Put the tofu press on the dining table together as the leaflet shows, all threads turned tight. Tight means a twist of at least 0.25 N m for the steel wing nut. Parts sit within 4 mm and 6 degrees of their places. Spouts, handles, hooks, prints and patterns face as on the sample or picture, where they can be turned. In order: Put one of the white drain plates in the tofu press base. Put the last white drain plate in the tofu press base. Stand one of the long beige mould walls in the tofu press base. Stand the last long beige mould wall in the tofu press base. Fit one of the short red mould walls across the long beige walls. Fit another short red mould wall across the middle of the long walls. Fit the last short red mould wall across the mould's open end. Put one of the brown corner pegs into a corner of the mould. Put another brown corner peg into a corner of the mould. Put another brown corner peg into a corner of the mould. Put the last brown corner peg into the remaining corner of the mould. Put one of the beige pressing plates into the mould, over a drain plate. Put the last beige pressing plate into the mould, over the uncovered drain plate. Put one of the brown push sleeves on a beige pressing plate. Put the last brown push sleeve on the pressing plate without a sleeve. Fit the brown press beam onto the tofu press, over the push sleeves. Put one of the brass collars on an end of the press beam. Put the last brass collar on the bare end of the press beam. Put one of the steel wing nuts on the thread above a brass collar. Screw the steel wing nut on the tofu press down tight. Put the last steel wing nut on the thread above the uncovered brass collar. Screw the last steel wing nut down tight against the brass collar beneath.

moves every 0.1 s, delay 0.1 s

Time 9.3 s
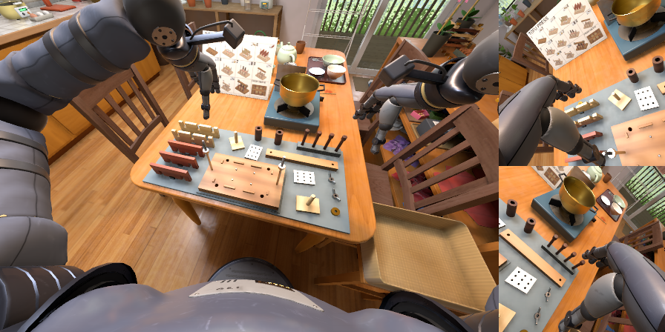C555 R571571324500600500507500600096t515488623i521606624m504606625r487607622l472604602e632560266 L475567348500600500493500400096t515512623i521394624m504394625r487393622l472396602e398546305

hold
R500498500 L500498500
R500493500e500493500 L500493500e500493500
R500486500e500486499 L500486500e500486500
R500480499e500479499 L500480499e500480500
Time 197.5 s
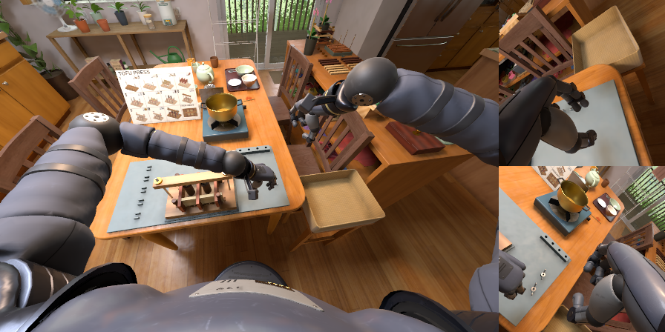C555 R538587341500600500462500593022t517521606i517573608m506544574r490540566l479539560e620554285 L515648328500600500410500457037t515480625i524428626m506427625r490460566l478460559e419568315

R503496505 L521517530501493500500t500497500i500502500m500502500
L521519529500493500500t500501500i500499500m500501500
L520522528500494500500t500499500
L517524524501495500500m500499500
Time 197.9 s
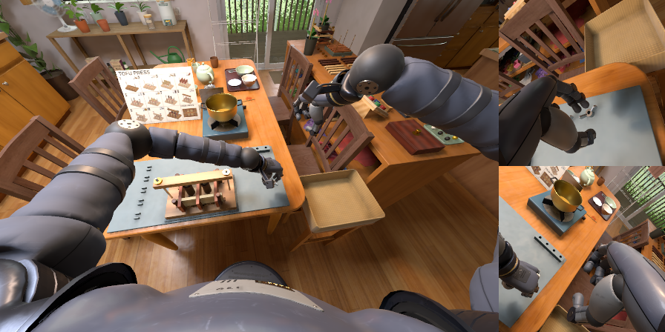C555 R540585343500600500464500593022t517521606i517573608m506544574r490540566l479539560e619554285 L525656342500600499415499448033t515478624i524430625m506429625r490460566l478460559e432574317

L511523515501496500500
L505519507501498499500
L501510502
hold
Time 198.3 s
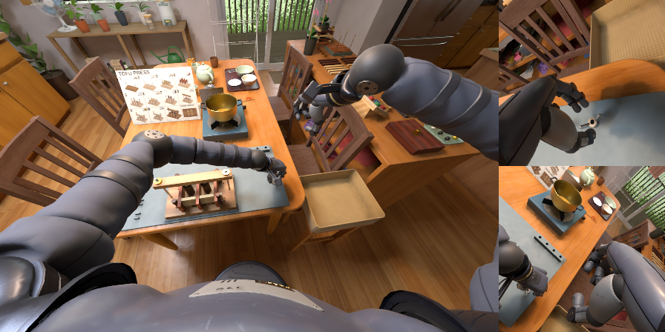C555 R540585343500600500464500593022t517521606i517573608m506544574r490540566l479539560e619554285 L530666349500600499418500443034t515478624i524429625m506429625r490460566l478460559e441581316

hold
L499500500
Le502497502
hold
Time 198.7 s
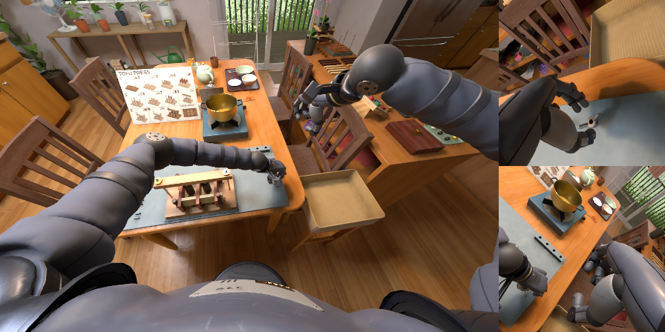C555 R540585343500600500464500593022t517521606i517573608m506544574r490540566l479539560e619554285 L530667349500600500418500443034t515478624i524429625m506428625r490460566l478460559e441582316

hold
L500506500t500499500i500501500m500502500
L499512500t500495500i500504500m500505500
L499514500
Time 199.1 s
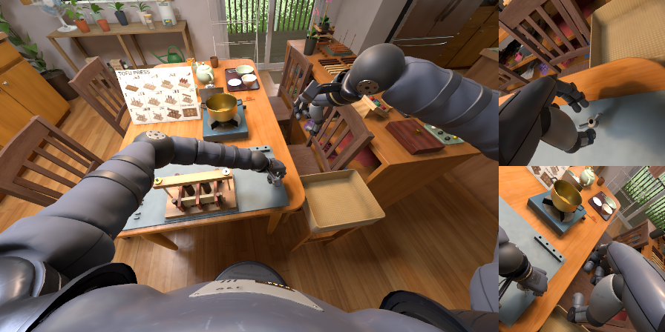C555 R540584343500600500464500593022t517521606i517573608m506544574r490540566l479539560e619553285 L530667349500600500418500443034t515478624i524429625m506429625r490460566l478460559e442581316

L500512501t500496500i500504500m500505500
L500508500t500496500i500504500m500505500
Lt500496500i500504500m500505500
Lt500496500i500504500m500505500
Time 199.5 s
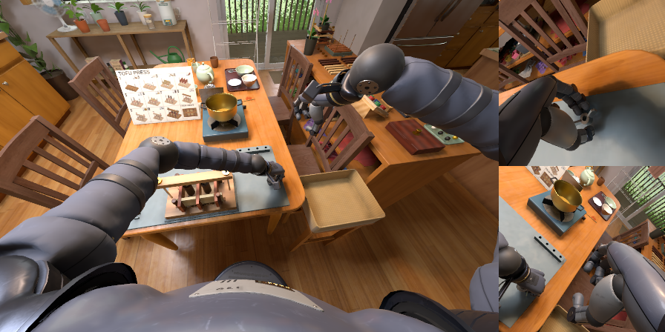C555 R540585343500600500464500593022t517521606i517573608m506544574r490540566l479539560e619553285 L530673349500600500418500443024t515473624i524434625m506435625r490460566l478460559e443585315

Lt500496500i500504500m500505500
Lt500496500i500504500m500505500
Lt500495500i500504500m500505500
Lt500499500i500504500m500501500
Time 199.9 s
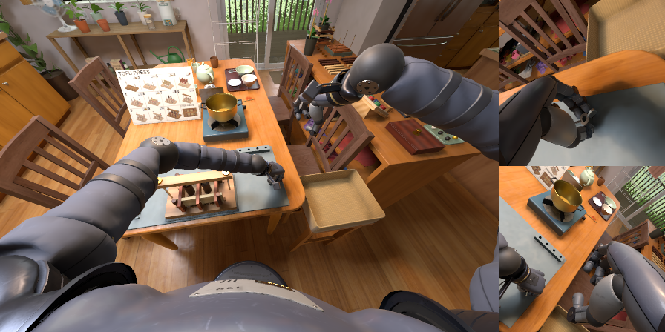C555 R540584343500600500464500593022t517521606i517573608m506544574r490540566l479539560e619553285 L530673349500600500418500443015t515469625i524439625m506441626r490460566l478460559e443585315

Li500504500
Li500505500
Lt500495499i500501500m500503499
Lt501488497i499502499m500506498r500500498l501500499
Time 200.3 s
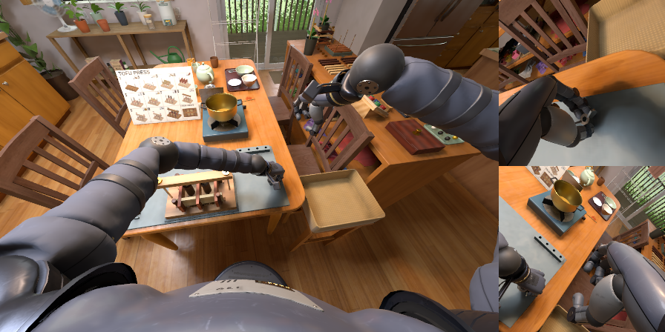C555 R540585343500600500464500593022t517521606i517573608m506544574r490540566l479539560e619553285 L530672349500600500418500443013t515469625i524442626m506441626r490460566l478460559e443585315

Lt501485496i499503498m500507497r500500497l501500497
L499499500i499504498
L497490500500498501500i499506498m499507497r500500497
L493479499500495501500r500500497l500500498
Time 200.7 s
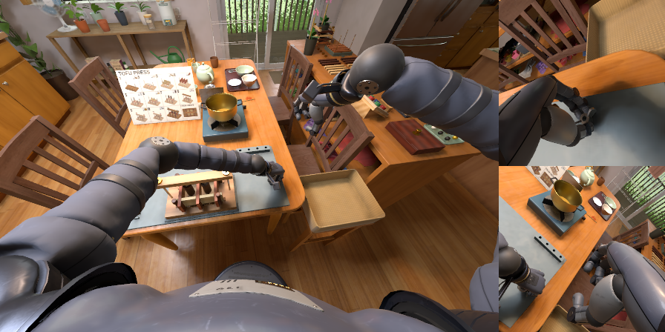C555 R540584343500600500464500593022t517521606i517573608m506544574r490540566l479539560e619553285 L530672349500600500418500443010t516467625i524442625m507442626r490460564l479460557e443585315

L484469496500490500500t500487496m499508497l501500498
L474463493500484500500r500500497l500499498e465488500
L469461492500481500500t500486496i498506498l500499498e464487498
L468462492500479500500t500484495i498507497m500509496r500499497l500500498e466488496
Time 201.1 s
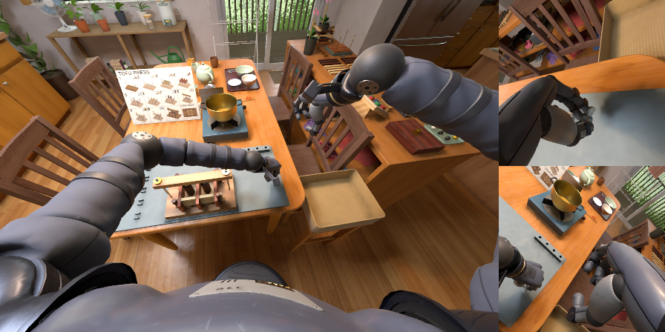C555 R540585343500600500464500593022t517521606i517573608m506544574r490540566l479539560e619553285 L523660348499600500428500431009t516467624i524442625m506443626r490460561l479460554e432581315

L467464491500478500500i498508497l500499498e468489495
L466465491500478500500r500499498l500499498e472488495
L465465491499478501500r500499498e475486495
L464466491499477501500e478485495
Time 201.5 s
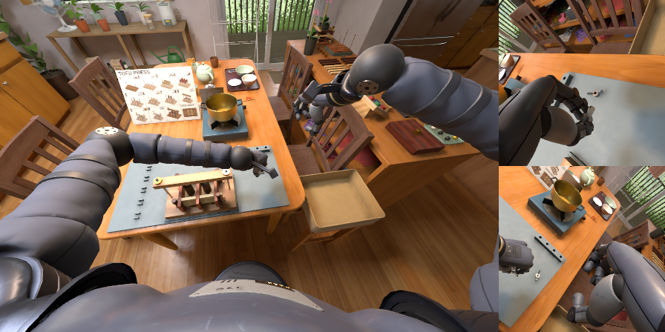C555 R540585343500600500464500593022t517521606i517573608m506544574r490540566l479539560e619553285 L508644344500600501454501411009t516466625i523442625m506443626r490459558l478459552e418575313

L464466491499477501500e480486495
L465467490499477500500r499498499e481487494
L466470491500478501500e482488494
L467475492500479501500e486487495
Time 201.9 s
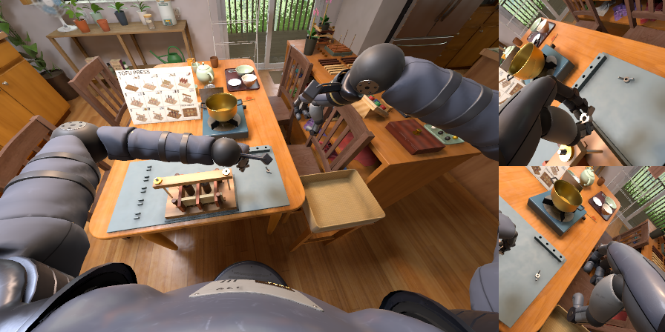C555 R540584343500600500464500593022t517521606i517573608m506544574r490540566l479539560e619553285 L493628340501600500487500401009t516466625i523442625m506443626r490458556l478459551e408570310

L473484493499482501500e489492496
L480495494499487501500
L488506496499492501500
L494513499t499489496i499505498m500506497
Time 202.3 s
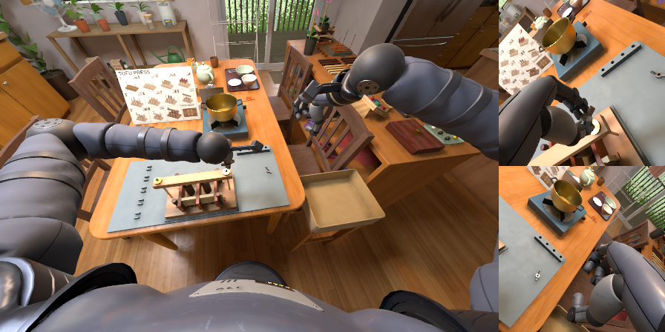C555 R540584343500600500464500593022t517521606i517573608m506544574r490540566l479539560e619553285 L481621337500600501513501401009t516466625i523442625m506443626r490457556l478458551e403566308

L498510500
hold
Lt498489497
hold
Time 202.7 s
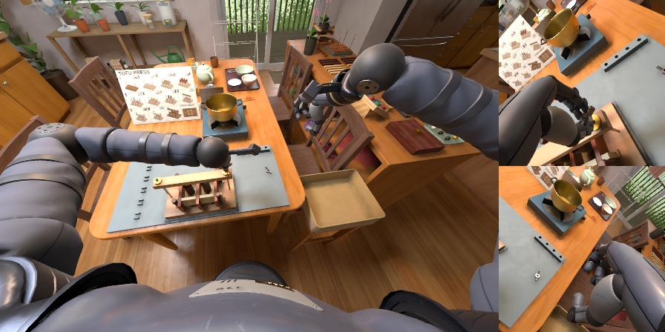C555 R540584343500600500464500593022t517521606i517573608m506544574r490540566l479539560e619553285 L479624336500600500516500401009t516467624i523442625m506443626r490457556l478458551e402568307

hold
L500502500
L499505500
L499505499
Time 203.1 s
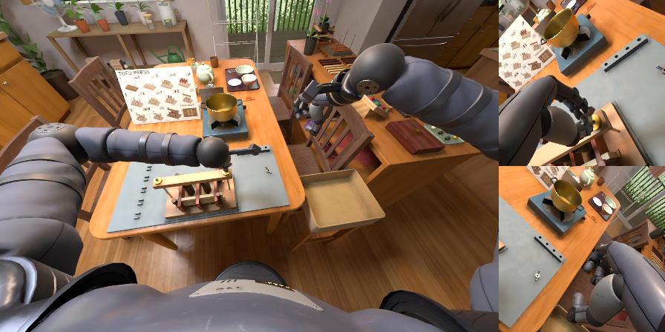C555 R540584343500600500464500593022t517521606i517573608m506544574r490540566l479539560e619553285 L479625336500600500516500401010t515467625i523442625m506443626r490457556l478458551e403569307

L499505499
L500505499
L500505500
L500504500
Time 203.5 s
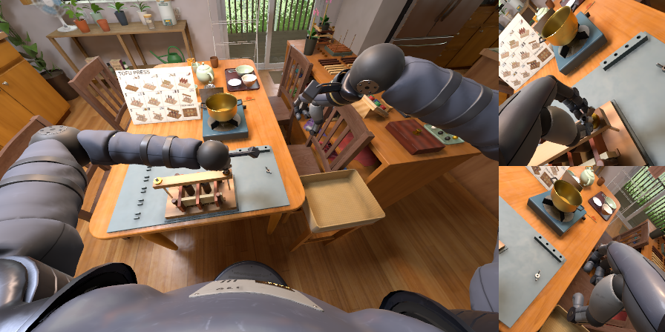C555 R540584343500600500464500593022t517521606i517573608m506544574r490540566l479539560e619553285 L479627336499600500516500401010t515467625i523442625m506443626r490457556l478458551e402570307

L500504500
hold
hold
L500501499500521500500t500486496i499506499m500507497e482492490
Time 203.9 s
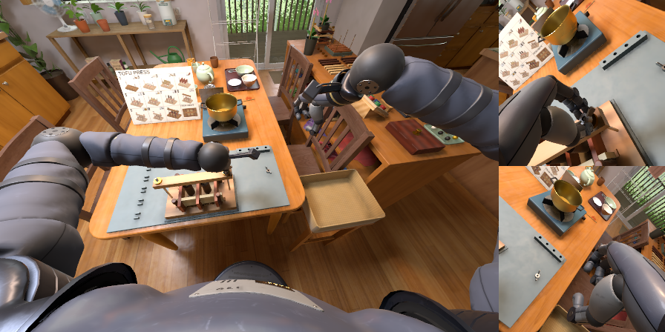C555 R540584343500600500464500593022t517521606i517573608m506544574r490540566l479539560e619553285 L479629336499600500516500401009t515467625i523443625m506443625r490457556l478458551e402571307

L500501499499543500500t500488497i499505499
L500501499499551500500t500487496e463481476
L500501499500551499500t500485495i499507497
L500501498500546499500t499484494i499508497m500508496e482477486
